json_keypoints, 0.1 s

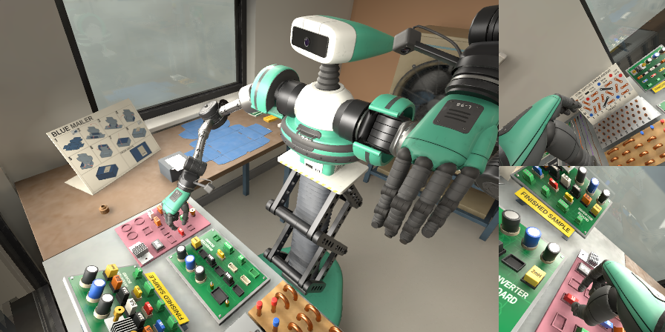R 477 -224 47, 0 0 -100, 100 1 0, 10, tips 15 29 125, 15 65 125, 7 43 74, -10 40 66, -21 39 60. L 439 388 539, 0 0 -100, -100 0 0, 96, tips 15 12 123, 21 -106 124, 4 -106 125, -13 -107 122, -28 -104 102. Base. Camera 775 449 783, -56 -60 -57, -73 69 0
{"right": {"points": [477.8, -224.2, 167.5, 462.5, -224.1, 47.5, 492.5, -223.8, 47.4], "thumb": [14.9, 29.0, 124.6], "index": [15.1, 64.5, 125.4], "middle": [6.6, 43.5, 73.8], "ring": [-9.6, 40.0, 66.2], "little": [-21.0, 39.3, 59.6]}, "left": {"points": [438.7, 388.1, 659.0, 380.7, 387.8, 539.0, 496.7, 388.0, 539.0], "thumb": [15.1, 12.0, 123.1], "index": [21.1, -105.7, 124.2], "middle": [4.0, -106.2, 125.3], "ring": [-12.5, -106.9, 121.5], "little": [-28.1, -104.4, 102.2]}, "base": [0.0, 0.0, 0.000]}

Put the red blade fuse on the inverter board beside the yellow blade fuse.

{"right": {"points": [478.0, -223.4, 164.8, 462.6, -223.3, 44.8, 492.8, -223.1, 44.8], "thumb": [15.0, 29.3, 124.6], "index": [15.0, 64.4, 125.4], "middle": [6.5, 43.6, 73.3], "ring": [-9.6, 40.0, 66.3], "little": [-21.6, 39.5, 59.1]}, "left": {"points": [438.6, 387.9, 659.0, 380.6, 387.7, 539.0, 496.6, 387.8, 539.0]}, "base": [-0.1, 0.0, 0.000]}
